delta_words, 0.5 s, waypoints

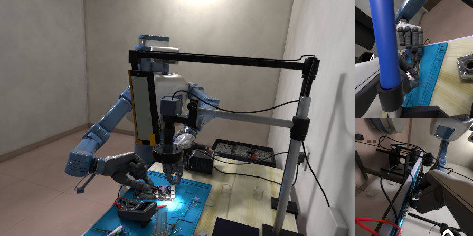R -84 518 824, 88 41 -24, 27 -3 96, 0, tips 20 56 176, 23 86 178, 9 63 91, -14 60 82, -31 58 74. L 28 512 863, 16 91 -39, 79 12 61, 0, tips 22 -60 175, 30 -79 179, 8 -57 91, -14 -53 84, -30 -53 77. Camera 539, 2 27 96, 100 -7 0

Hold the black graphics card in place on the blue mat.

R up 1 open 3t501494501i499501500m500500500r500500500l501500500 L right 0t501497499i500502499m500500500r500500500l501500500
